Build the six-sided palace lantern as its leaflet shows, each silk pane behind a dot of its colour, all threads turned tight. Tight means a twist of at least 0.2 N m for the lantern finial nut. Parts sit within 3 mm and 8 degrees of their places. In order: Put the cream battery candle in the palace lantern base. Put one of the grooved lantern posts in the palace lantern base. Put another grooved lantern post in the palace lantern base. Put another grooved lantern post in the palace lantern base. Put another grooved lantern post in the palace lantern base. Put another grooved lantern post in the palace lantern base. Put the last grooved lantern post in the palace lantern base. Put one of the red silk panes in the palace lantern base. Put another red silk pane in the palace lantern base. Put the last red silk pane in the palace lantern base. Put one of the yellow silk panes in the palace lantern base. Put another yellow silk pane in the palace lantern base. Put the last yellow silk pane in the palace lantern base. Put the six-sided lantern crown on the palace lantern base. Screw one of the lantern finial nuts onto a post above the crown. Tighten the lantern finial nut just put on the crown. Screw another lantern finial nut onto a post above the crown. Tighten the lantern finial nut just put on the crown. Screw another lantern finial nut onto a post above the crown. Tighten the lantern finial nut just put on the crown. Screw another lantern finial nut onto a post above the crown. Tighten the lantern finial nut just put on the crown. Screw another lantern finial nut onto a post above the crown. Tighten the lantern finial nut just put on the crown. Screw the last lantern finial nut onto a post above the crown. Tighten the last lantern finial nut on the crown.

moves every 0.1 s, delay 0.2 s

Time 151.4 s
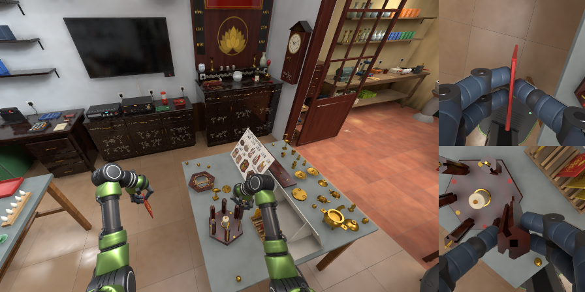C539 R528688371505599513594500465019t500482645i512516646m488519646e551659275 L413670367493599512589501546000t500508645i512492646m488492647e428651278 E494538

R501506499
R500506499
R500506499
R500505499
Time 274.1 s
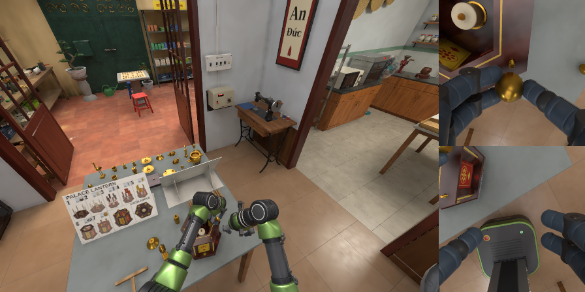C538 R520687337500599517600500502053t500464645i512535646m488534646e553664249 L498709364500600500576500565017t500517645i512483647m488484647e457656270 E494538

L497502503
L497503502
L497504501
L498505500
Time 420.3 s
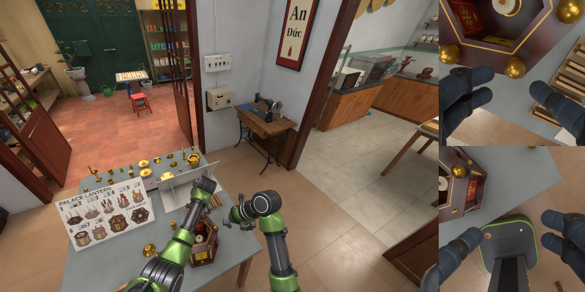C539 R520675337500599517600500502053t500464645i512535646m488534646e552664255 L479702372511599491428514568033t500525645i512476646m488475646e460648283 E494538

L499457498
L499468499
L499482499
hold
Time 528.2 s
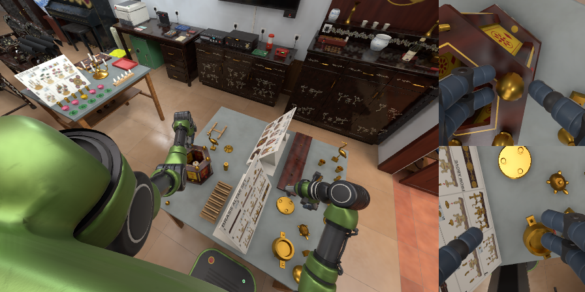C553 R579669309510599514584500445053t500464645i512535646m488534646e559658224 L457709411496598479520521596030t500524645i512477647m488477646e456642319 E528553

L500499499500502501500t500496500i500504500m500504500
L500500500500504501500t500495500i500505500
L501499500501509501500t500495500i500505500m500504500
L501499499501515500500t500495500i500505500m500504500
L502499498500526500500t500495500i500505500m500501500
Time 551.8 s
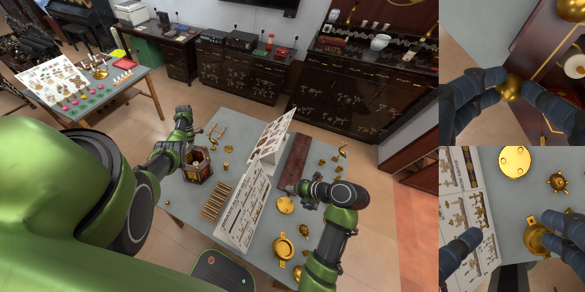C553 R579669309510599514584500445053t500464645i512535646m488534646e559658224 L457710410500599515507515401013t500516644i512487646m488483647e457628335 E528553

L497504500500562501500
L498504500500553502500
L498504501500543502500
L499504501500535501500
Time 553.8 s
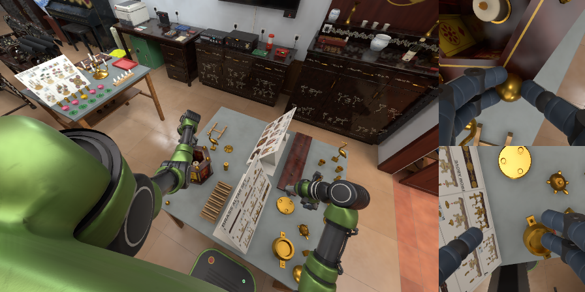C553 R579669310510599514584500445053t500464645i512535646m488534646e559658224 L456710410513599495407514533013t500516644i512487646m488483647e461641321 E528553

hold
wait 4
L501502501501510500500t500473486m500527487
L501504502502521500500
L501504502502529500500
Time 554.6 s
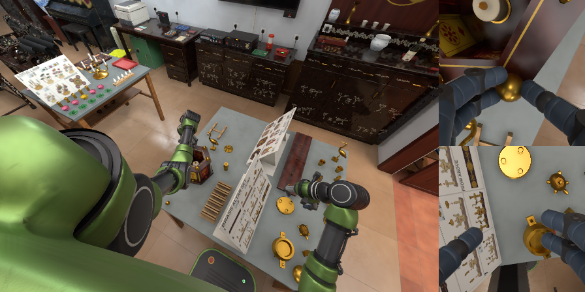C553 R579669309510599514584500445053t500464645i512535646m488534646e559658224 L456710410513599495407514533013t500516644i512487646m488483647e460641321 E528553

L501504502501532500500
L501504502501533500500
L501504502501533500500
L502504502501533500500
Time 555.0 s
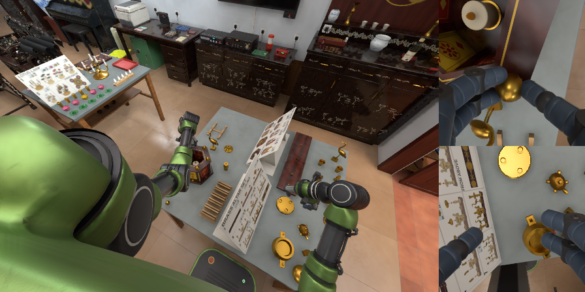C553 R579669310510599514584500445053t500464645i512535646m488534646e559658225 L456710411511599492420513559013t500516644i512487646m488483647e460643320 E528553

L502503502501531500500
L502501501501521500500
L501499501501511500500
L501498501
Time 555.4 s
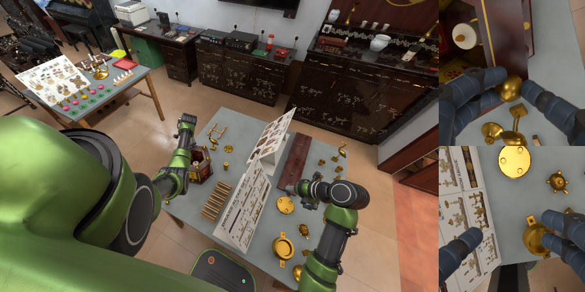C553 R579669310510599514584500445053t500464645i512535646m488534646e559658225 L456710412507599488449514585013t500515644i512487646m488483647e459644317 E528553

hold
L501498500501500499500
hold
hold
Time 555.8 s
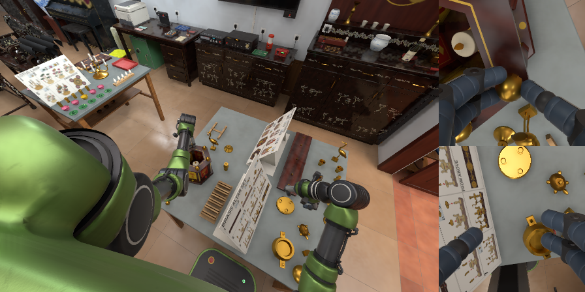C553 R579669310510599514584500445053t500464645i512535646m488534646e559658224 L456710411505599487457514589013t500515644i512487646m488483647e459645316 E528553

L501500502501507500500
L502502502501515500500
L502503502501520499500
L502503502501520499500
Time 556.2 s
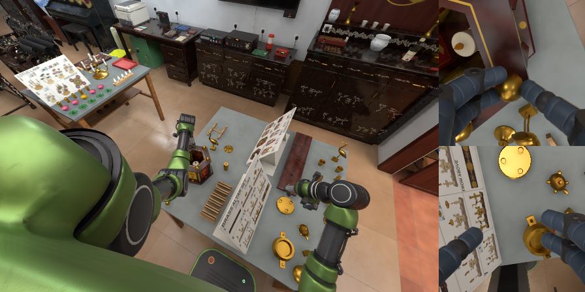C553 R579669310510599514584500445053t500464645i512535646m488534646e559658224 L456710411505599487461514591013t500515644i512487646m488483647e458645316 E528553

L502501502501514499500
L501498501501508500500
L501498501
hold
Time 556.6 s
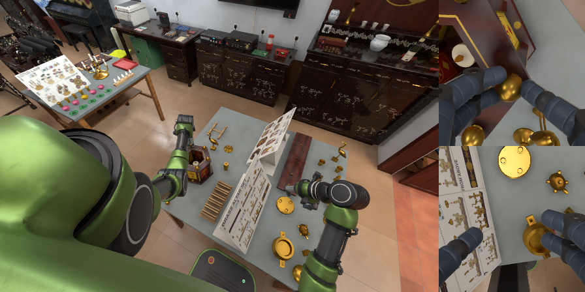C553 R579669310510599514584500445053t500464645i512535646m488534646e559658225 L456710412503599487479514597013t500515644i512486646m488483647e458645316 E528553

hold
hold
L502498501500498499500t500480491i500517492m500521491
L502498501500495499500t500493498i500506498m500508498
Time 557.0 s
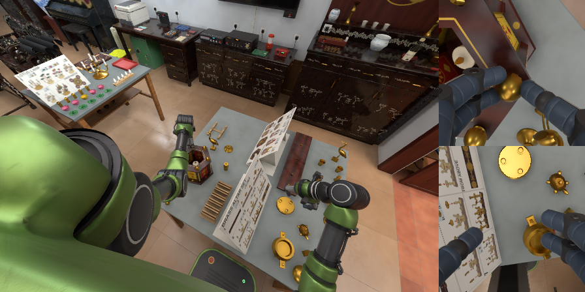C553 R579669310510599514584500445053t500464645i512535646m488534646e559658224 L456710411502599487482514597014t500515644i512487646m488483647e457645315 E528553

L502498501500485500500t500501500i500499500m500499500
L501498500500474500500t500502500i500498500m500498500
L501498500500462500500t500503500i500497500m500498500
L501498499501453500500t500504500i500497500m500497500
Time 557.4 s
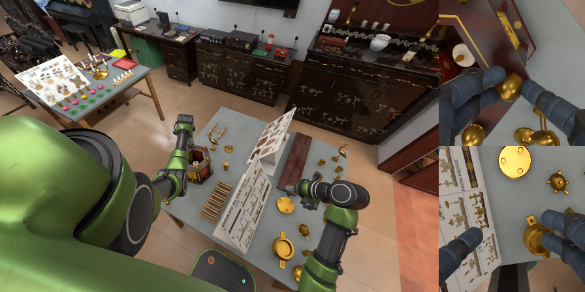C553 R579669310510599514584500445053t500464645i512535646m488534646e559658224 L456710411504599486476514596016t500516644i512485646m488482647e458645316 E528553

L500497499501448500500t500506500i500494499m500496499
L499498498501446500500t500504501i500494500
L499497498500445500500m500499500
L500498497500449501500t500501501i500498501
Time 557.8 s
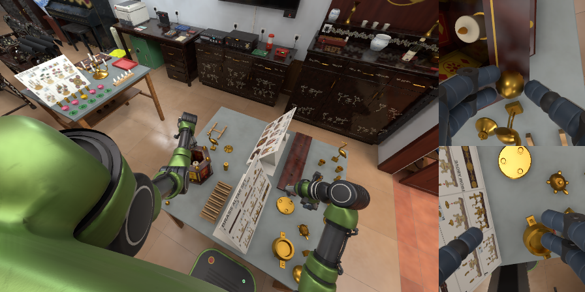C553 R579669309510599514584500445053t500464645i512535646m488534646e559658224 L456710411511599491427515566027t500522644i512479646m488477647e459643319 E528553

L500498498500464501500
Li500501500
hold
hold
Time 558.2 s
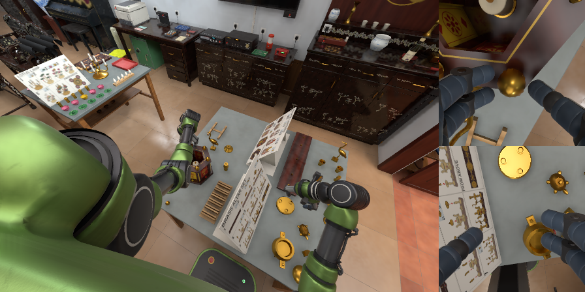C553 R579669309510599514584500445053t500464645i512535646m488534646e559658224 L456709411514599498403514521030t500524646i512476647m488477647e461640322 E528553

hold
L499499497499500500500t500495500i500505500m500506500
L498499496
Lt500495500i500505500m500506500
Lt500495500i500505500m500506500
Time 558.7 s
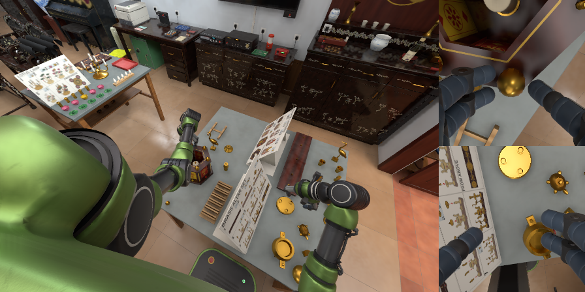C553 R579669309510599514584500445053t500464645i512535646m488534646e559658224 L456709411514599498402514517025t500522646i512479647m488480647e460639323 E528553

Lt500495500i500505500m500501499
Lt500499500i500501500m500503499
Lt500489495i500509497m500512496
Lt500480490i500516493m500519493
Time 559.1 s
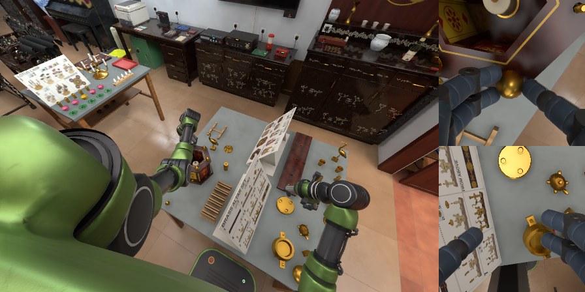C553 R579669309510599514584500445053t500464645i512535646m488534646e559658224 L456709410514599497402514516016t500516645i512483647m488483647e460640323 E528553

Lt500479489i500517492m500520492
Lt500479490i500517493m500520492
Li500515494
L500499498500501500500
L500502499500509501500m500521492
L501505499501519501500
L501506499501526501500t500479490i500516494m500522491
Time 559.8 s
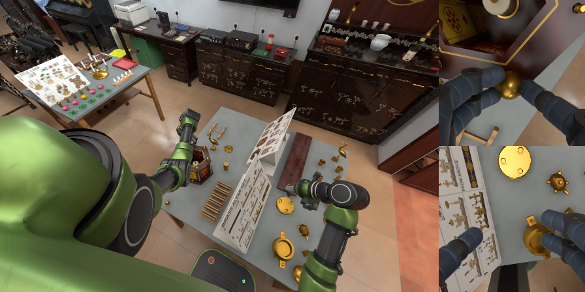C553 R579669309510599514584500445053t500464645i512535646m488534646e559658223 L456709410514599497403515517014t500515645i512485646m488483647e460640323 E528553

L501506499500529501500t500476488i500518493m500524490
L500506499500529500500t500473485i500521491m500526488
L500505499500528500500t500472485i500522491m500527488
L500505499500523500500
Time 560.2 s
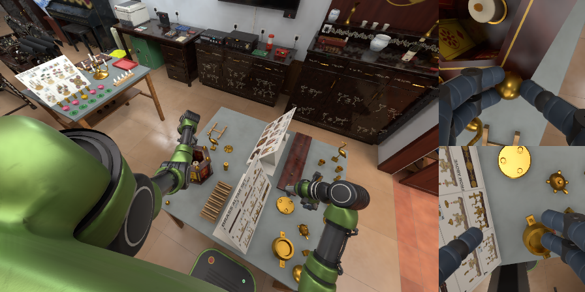C553 R579669310510599514584500445053t500464645i512535646m488534646e559658224 L456710411512599494412514545014t500515644i512485646m488484647e460641322 E528553

L500500500500495500500t500473485m500527487
L500500499
hold
hold
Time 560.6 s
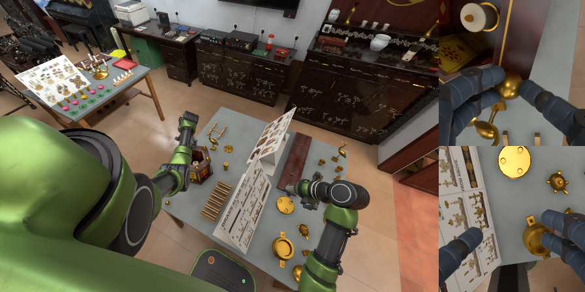C553 R579669310510599514584500445053t500464645i512535646m488534646e559658224 L456710411512599492417514553013t500515644i512486645m488483647e460642320 E528553

hold
L500504500501511501500
L501507501501523501500
L501507501501531501500
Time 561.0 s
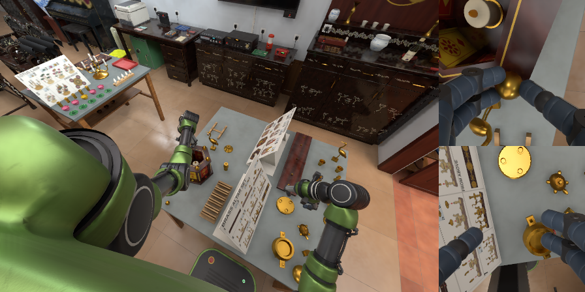C553 R579669310510599514584500445053t500464645i512535646m488534646e559658224 L456710411512599492417514554013t500515644i512486645m488483647e460642320 E528553

L501507501501534500500
L501507501500535500500
L501506500500534500500
L499501500500490500500
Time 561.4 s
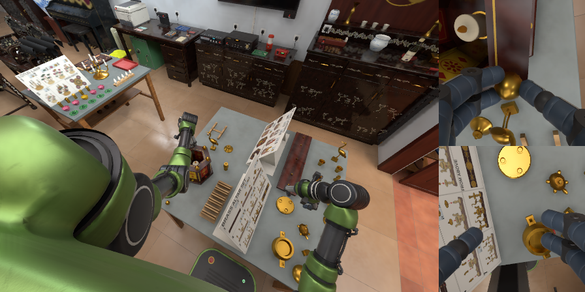C553 R579669310509599514584500445053t500464645i512535646m488534646e559658225 L456710412508599489442514581014t500514644i512484646m488483647e459643319 E528553

Lt500474486i500526488m500526488
hold
Li500524489
hold
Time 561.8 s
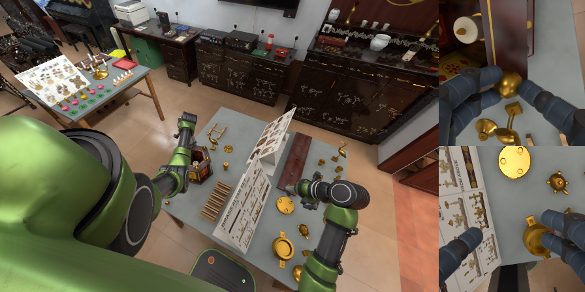C553 R579669310509599514584500445053t500464645i512535646m488534646e559658224 L456710412509599489437514577014t500514644i512483646m488483647e459643318 E528553

L500499499500500500500
hold
hold
hold
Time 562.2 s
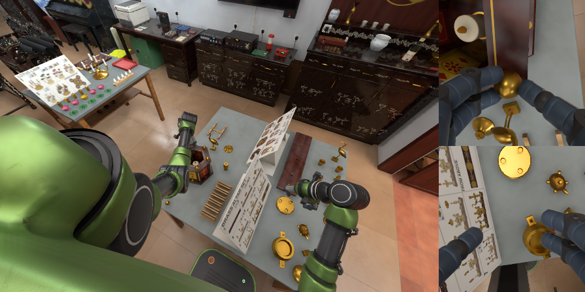C553 R579669310510599514584500445053t500464645i512535646m488534646e559658224 L456710411509599489437515576014t500514644i512484646m488483647e459643318 E528553

L500499499500500500500
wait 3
Lt500481491i500517493m500520492
Lt500494498i500505498m500506498
Lt500501500i500499500m500499500
Lt500502500i500498500m500498500
Lt500503500i500497500m500497500
Lt500504500i500496500m500496500
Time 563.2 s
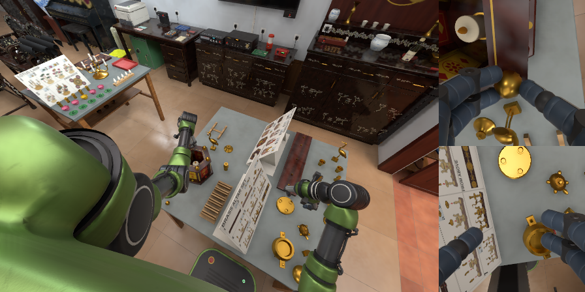C553 R579669309510599514584500445053t500464645i512535646m488534646e559658224 L456710411509599488437515576018t500516644i512482646m488481647e459643318 E528553

Lt500509500i500492500m500492499
Lt500508501i500492500
Li500496500m500497499
hold
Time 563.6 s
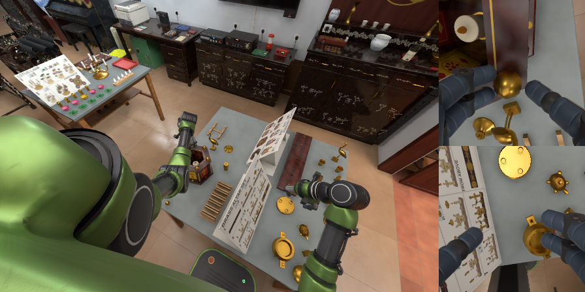C553 R579669309510599514584500445053t500464645i512535646m488534646e559658224 L456710411509599488437515576030t500523644i512476646m488475647e459643318 E528553

Li500501500m500501500
Lt500501500
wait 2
L500489498501498500500t500501500i500499500m500499500
L499479498501497500500
L496470495502492499500
L492468490502485496500t500501500
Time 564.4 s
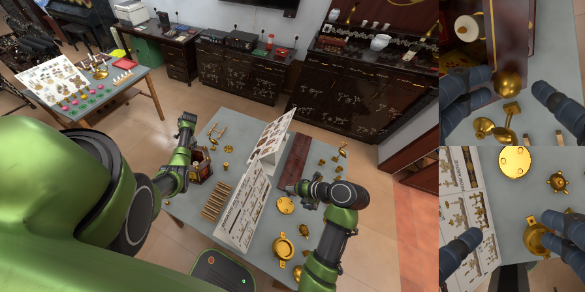C553 R579669309510599514584500445053t500464645i512535646m488534646e559658223 L456708411509599489436515575036t500527645i512474646m488474646e459643317 E528553

L486474482503472491500
L481483476504460487500
L477493469505449485500
L476498466505442483500
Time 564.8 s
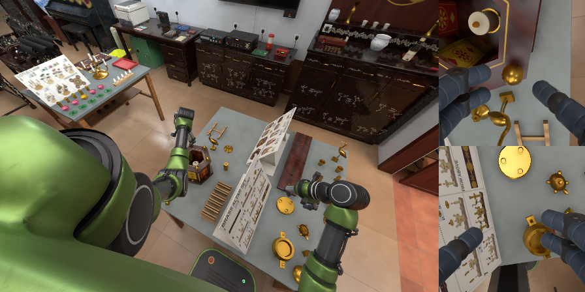C553 R579669309510599514584500445053t500464645i512535646m488534646e559658224 L453698408518598495422517560038t500528645i512473646m488473646e456647312 E528553

L477503464505439483500
L480506464505438482500
L481510464503438482500
L483511464502438482500
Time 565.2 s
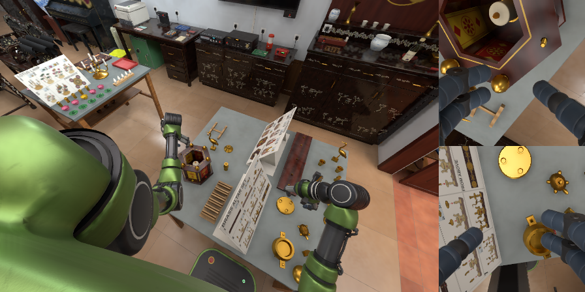C553 R579669309510599514584500445053t500464645i512535646m488534646e559658224 L445698397532592520406533499038t500528645i512473646m488473646e453653299 E528553

L483512463501438482500
L484513463501438482500
L485514462500438481500
L487514462498439481500
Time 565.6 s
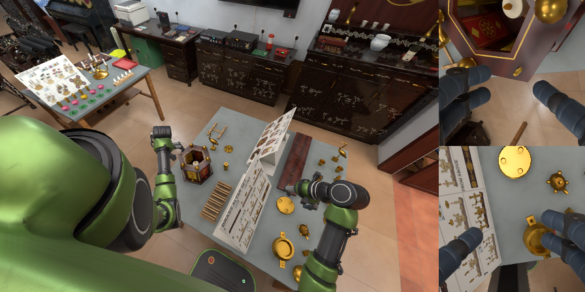C553 R579669310510599514584500445053t500464645i512535646m488534646e559658224 L440701387528585544433550445038t500528645i512473646m488473646e453656288 E528553

L489514461497439480500
L490514461496439480500
L491514460494439480500
L491513461493439479500
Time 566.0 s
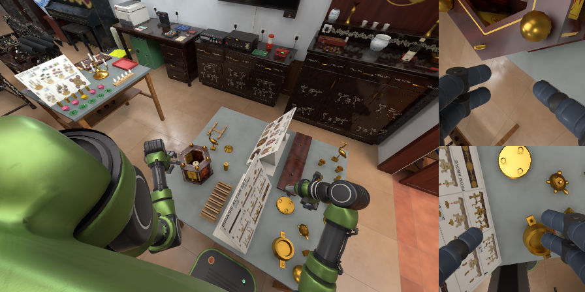C553 R579669310510599514584500445053t500464645i512535646m488534646e559658224 L435706375508582557500557418038t500528645i512473646m488473646e455658275 E528553

L492513460492439479500
L492512460491439479500
L492512461489439479500
L492511461488440479500
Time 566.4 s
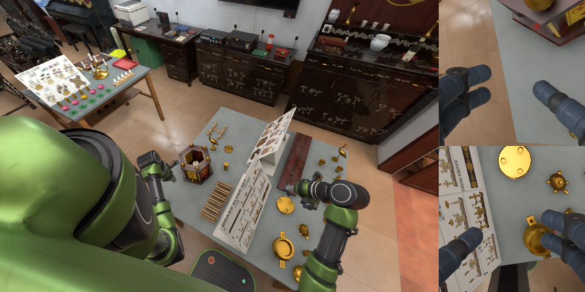C553 R579669310510599514584500445053t500464645i512535646m488534646e559658224 L431711361488586549568543441038t500528645i512473646m488473646e458659264 E528553

L492512462488441480500
L491514462488443480500
L492517466488448482500
L493522470489454484500
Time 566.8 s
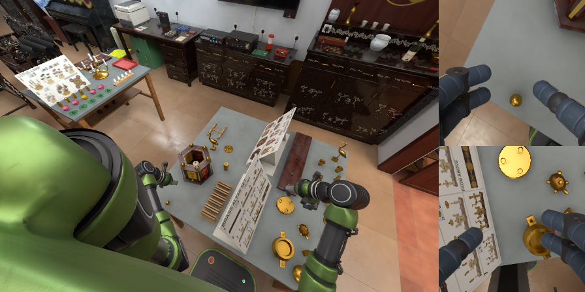C553 R579669310510599514584500445053t500464645i512535646m488534646e559658224 L428716346484596522599514509038t500528645i512473646m488473646e463658257 E528553

L495528477491464487500
L496533483493473490500
L497536490496484495500
L499536495498492498500
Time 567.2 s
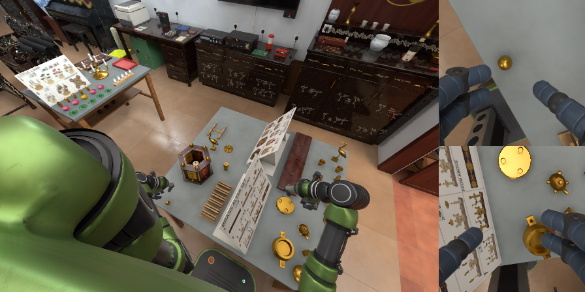C553 R579669310510599514584500445053t500464645i512535646m488534646e559658224 L426723337495600505584502554038t500528645i512473646m488473646e465658256 E528553

L500533498
L500528498
L500518498
hold
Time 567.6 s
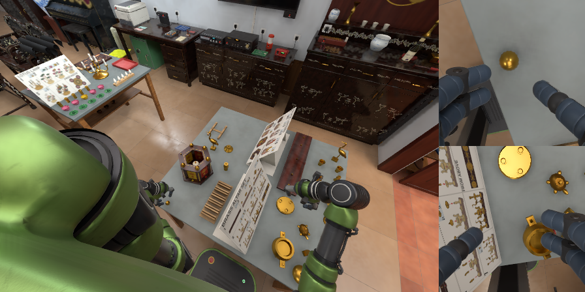C553 R579669310510599514584500445053t500464645i512535646m488534646e559658224 L425737334500600500575500566038t500528645i512473646m488473646e464658258 E528553

hold
hold
hold
hold
L499500500
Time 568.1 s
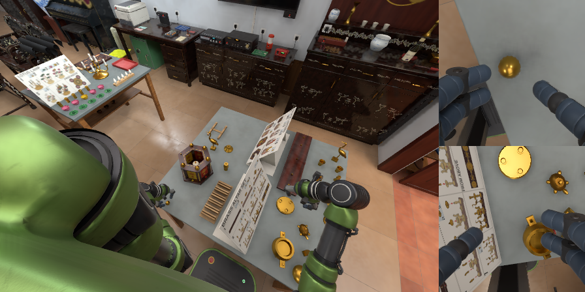C553 R579669310510599514584500445053t500464645i512535646m488534646e559658224 L425741334499600501575500566038t500528645i512473646m488473646e464658258 E528553

L499500501
hold
hold
hold
L499506499500501500500
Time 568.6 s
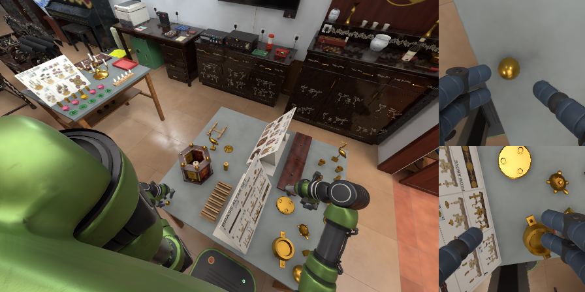C553 R579669310510599514584500445053t500464645i512535646m488534646e559658224 L425741334499600501575500566038t500528645i512473646m488473646e464658259 E528553

L497513498500502499500t500495499i500503500m500503500
L497518498t500498500i500502500m500501500
L498519499t500493498i500505499m500505499
L500519499t500501501i500500501m500500501
L500516499i500499501m500499501
